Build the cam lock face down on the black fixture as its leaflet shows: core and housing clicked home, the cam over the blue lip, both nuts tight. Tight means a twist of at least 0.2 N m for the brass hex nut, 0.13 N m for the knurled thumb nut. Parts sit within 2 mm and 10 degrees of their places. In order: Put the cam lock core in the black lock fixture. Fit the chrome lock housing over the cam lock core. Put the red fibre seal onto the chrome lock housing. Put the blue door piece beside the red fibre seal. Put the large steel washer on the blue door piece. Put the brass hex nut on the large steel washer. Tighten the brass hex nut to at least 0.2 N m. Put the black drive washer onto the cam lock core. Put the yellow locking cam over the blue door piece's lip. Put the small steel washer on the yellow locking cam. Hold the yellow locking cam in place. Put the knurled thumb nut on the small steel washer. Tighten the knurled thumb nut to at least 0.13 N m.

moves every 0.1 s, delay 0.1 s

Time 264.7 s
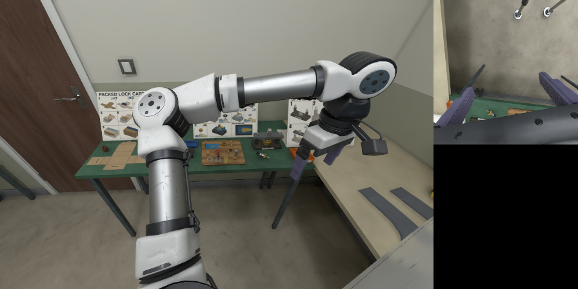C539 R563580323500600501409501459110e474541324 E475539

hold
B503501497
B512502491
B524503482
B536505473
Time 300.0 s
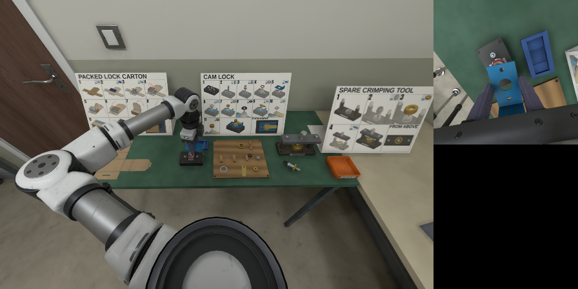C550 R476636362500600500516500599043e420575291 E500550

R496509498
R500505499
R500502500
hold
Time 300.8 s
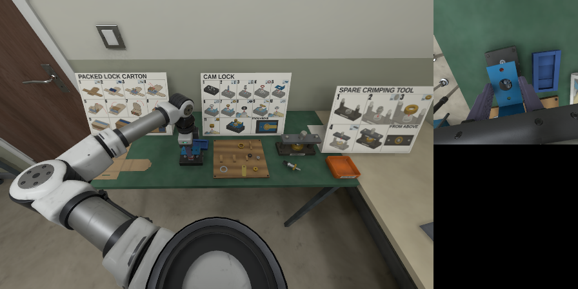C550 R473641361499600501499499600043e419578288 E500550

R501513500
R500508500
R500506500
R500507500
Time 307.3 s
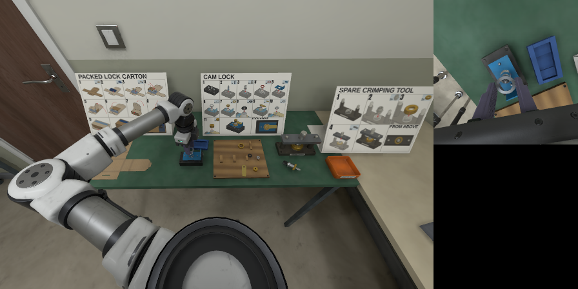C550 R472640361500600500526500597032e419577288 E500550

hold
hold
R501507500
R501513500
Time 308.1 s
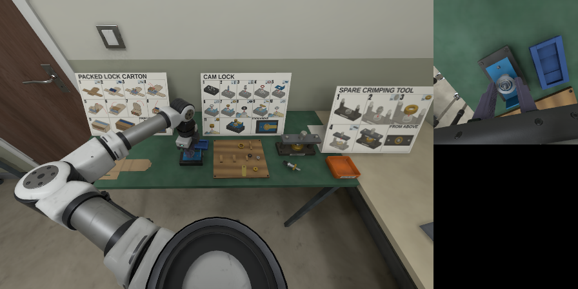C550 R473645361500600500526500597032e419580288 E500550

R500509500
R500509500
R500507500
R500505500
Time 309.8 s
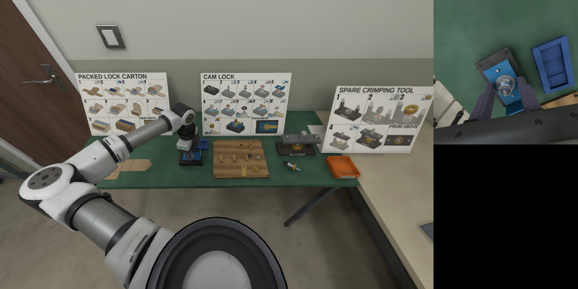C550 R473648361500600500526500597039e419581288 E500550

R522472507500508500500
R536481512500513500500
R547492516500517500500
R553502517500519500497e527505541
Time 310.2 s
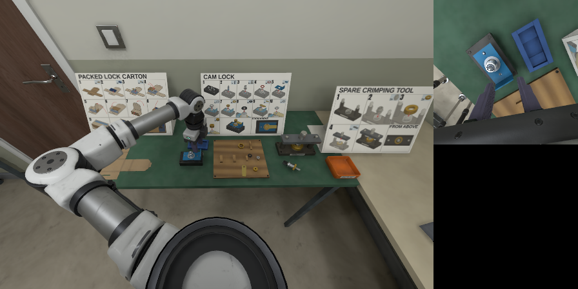C550 R484638364500600500539500592039e422576294 E500550

R555507517500519500500
R554510517500519500500
R554512517500519499500
R553514517500519499500
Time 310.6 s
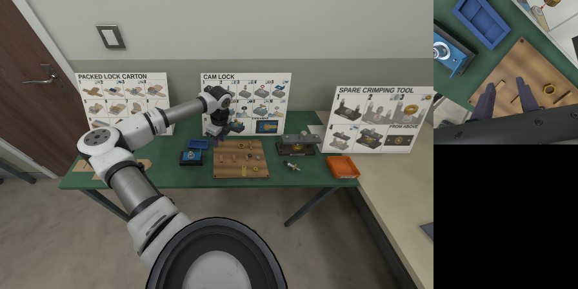C550 R506641371499600500563501578036e435577312 E500550

R551516517501518500500
R545517515501515500500
R536517511501510499500
R523513507500506499500
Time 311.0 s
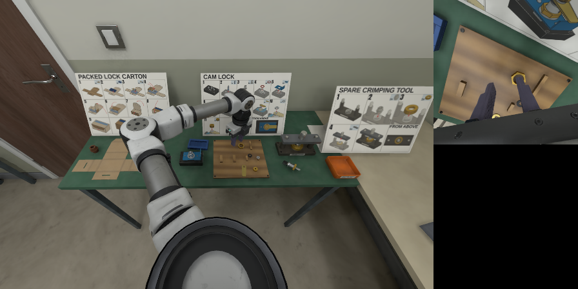C550 R527647378500600500579501561036e452581325 E500550

R511506504
hold
hold
hold
hold
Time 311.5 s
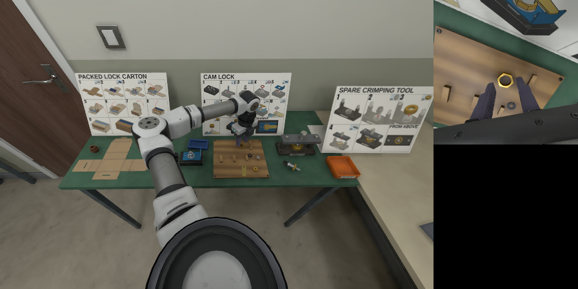C550 R531650379500600500582500558036e457583328 E500550

R500504500
R500508500
R500510500
R500510500
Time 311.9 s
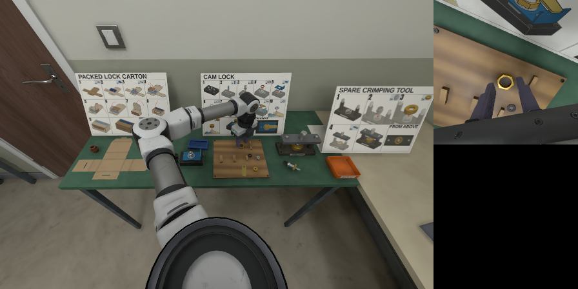C550 R531652379500600500582500558036e457584328 E500550

R500508500
R500506500
hold
hold
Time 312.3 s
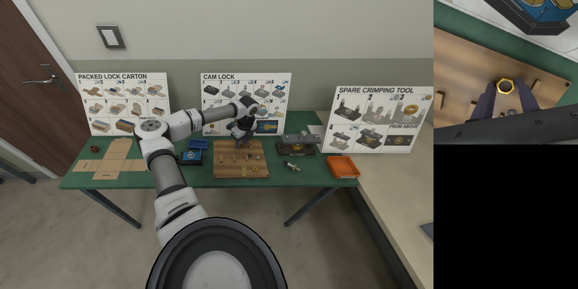C550 R531655379500600500582500558036e457585328 E500550

R500500500500500500464
hold
hold
hold
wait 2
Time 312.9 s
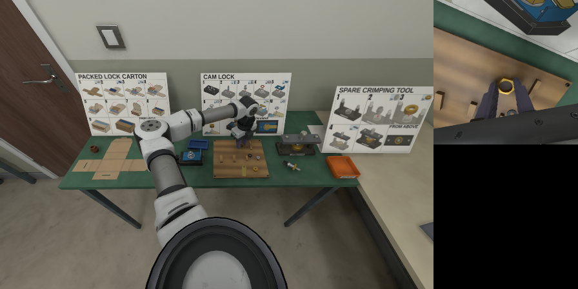C550 R531655379500600500582500558026e458585328 E500550

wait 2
R498487499500497500500
R493475498500493500500
R480469494501483500500
R466472489500474500500e471489482
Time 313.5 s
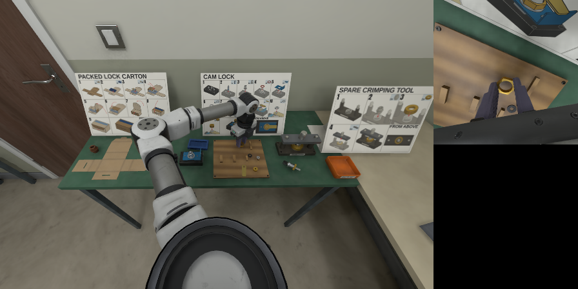C550 R530650379500600500579500562026e456582327 E500550

R456477486499469500500e464491475
R451482484499468500500e463492471
R449485483500468501500e462492467
R449488483499468501500e464495465
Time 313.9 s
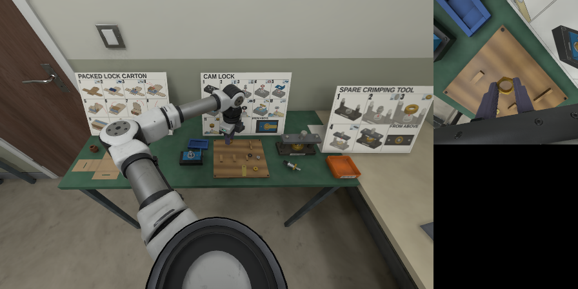C550 R513639374501600500547499588026e442578317 E500550

R448491483499468500500
R448493484499468500500
R449496484500468500500
R452499484500470501500
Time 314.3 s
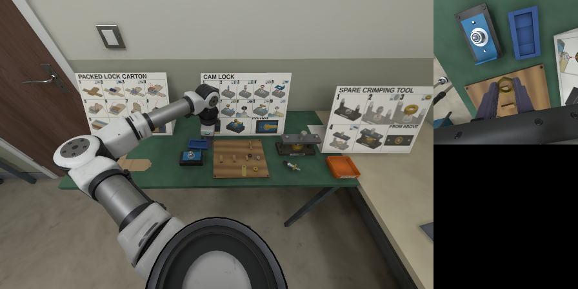C550 R491636367500600500501500600026e427576302 E500550

R460504487499478501500
R470508491499488500500
R483509495500495500500
R494508498
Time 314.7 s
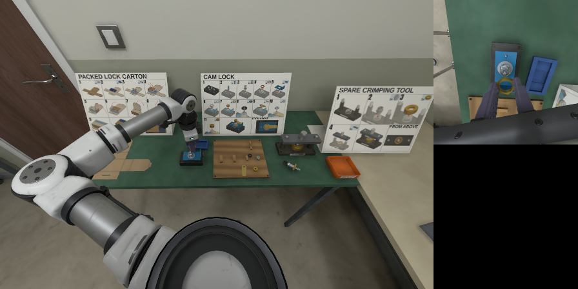C550 R474637361500600500469500595026e419576289 E500550

R500505500
R501503500
R500501500
hold
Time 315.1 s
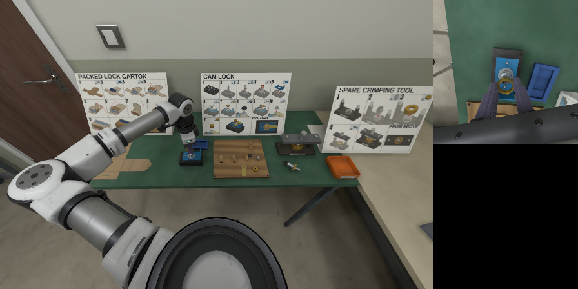C550 R472639361500600500468500595026e419577287 E500550

hold
hold
R500507500
R500513500500501500500
R500512500
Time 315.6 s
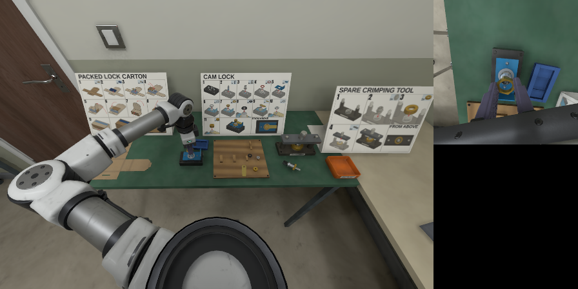C550 R472641361500600500468500595026e419578288 E500550

R500508500
R500508500
R500509500
R500508500
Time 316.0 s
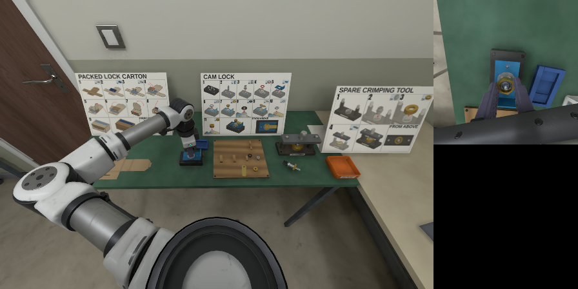C550 R472645361500600500468500595026e419580288 E500550

R500505500
R500503500
hold
hold
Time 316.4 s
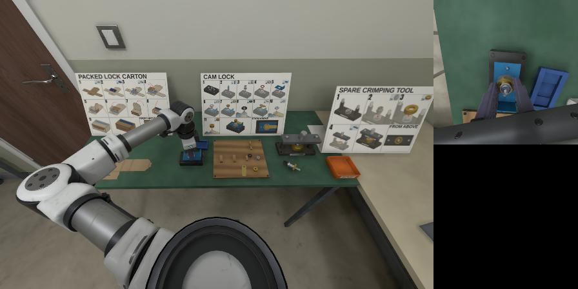C550 R472647361500600500468500595026e419581288 E500550

R500501500500525500500
R500501500500549500500e500501500
R500501500500559500500
R500501500500559500500
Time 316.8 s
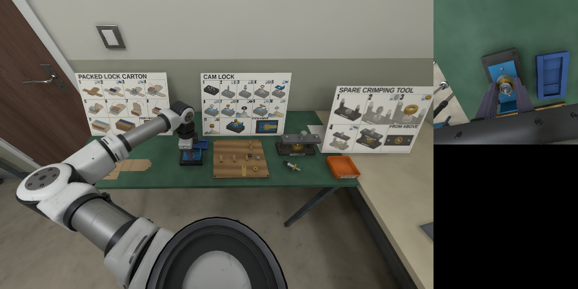C550 R472647361500600500523500597026e419580288 E500550

R500501500500560500500
R500501500500560499500
R500501500500560499500
R500501500500560499500
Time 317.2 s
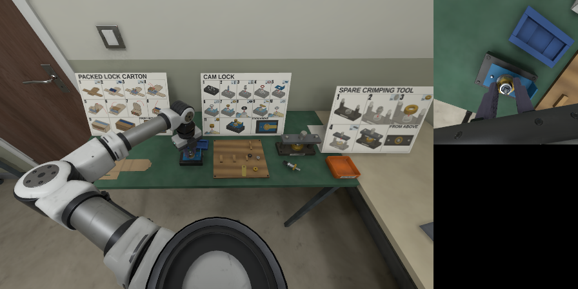C550 R472647361500600500590500545026e419578288 E500550

R501501500500560499500
R501501500500560499500e500500500
R500501500500560499500
R500501500500560499500
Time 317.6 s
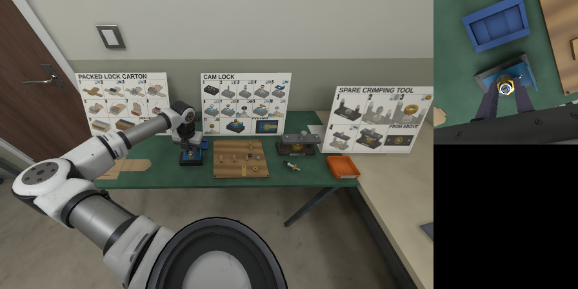C550 R472647361499600500592501460026e419577289 E500550

R500501500500559499500
R500501500500559499500
R500501500499560499500e500502501
R500501500499560499500
